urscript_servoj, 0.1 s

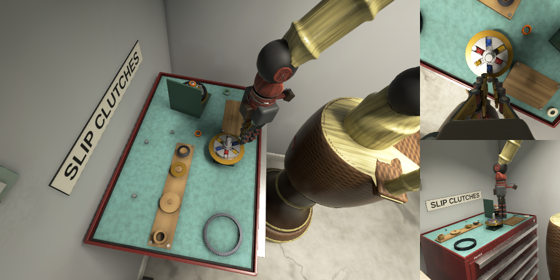R joints -24 -3 34 112 1 36 -17, 417 175 85, 0 1 -100, 65 -76 -1, 11. Torso joints 310. Camera 452 542 609, 11 -51 -85, -94 -33 8
servoj([-0.4184, -0.0517, 0.6007, 1.9560, 0.0144, 0.6292, -0.2983])
rq_move(234)
set_torso([0.310])

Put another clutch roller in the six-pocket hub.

servoj([-0.4206, -0.0422, 0.6100, 1.9553, -0.0004, 0.6110, -0.2746])
rq_move(240)
